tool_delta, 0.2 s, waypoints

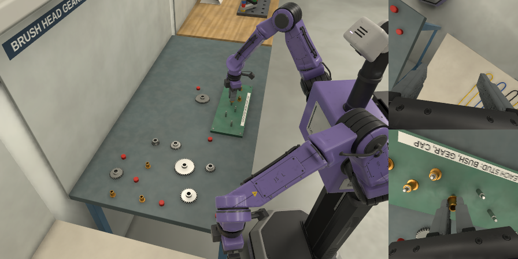R 185 995 1222, 0 100 0, 23 0 -97, 15. L 81 823 354, 0 100 0, 14 0 -99, 94. Base. Camera 1063, -1 71 70, 100 1 0

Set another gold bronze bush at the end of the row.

R500500507500500500485 L500500500 B500500500
